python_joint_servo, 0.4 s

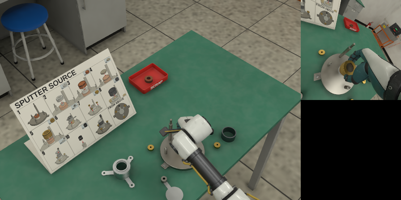R joints 22 23 86 2 -77 35, 536 -443 81, 1 1 -100, 79 -61 0, 48, tips 15 14 124, 24 78 125, 6 78 125, -10 43 56, -22 42 51. Torso joints 392. Base. Camera 35 178 1166, 50 -45 -74, -68 -73 -1
arm.servo_j([0.391, 0.404, 1.493, 0.029, -1.337, 0.609])
arm.gripper.move(0.048)
arm.move_thumb(0.015, 0.014, 0.124)
arm.move_index(0.024, 0.078, 0.125)
arm.move_middle(0.006, 0.078, 0.125)
arm.move_ring(-0.010, 0.043, 0.056)
arm.move_little(-0.022, 0.042, 0.051)
torso.move(0.392)
base.move(0.000, 0.000, 0.000)

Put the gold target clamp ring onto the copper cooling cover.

arm.servo_j([0.466, 0.303, 1.389, -0.242, -1.460, 0.929])
arm.gripper.move(0.049)
arm.move_thumb(0.015, 0.013, 0.124)
arm.move_index(0.024, 0.079, 0.125)
arm.move_middle(0.006, 0.079, 0.126)
arm.move_ring(-0.011, 0.043, 0.055)
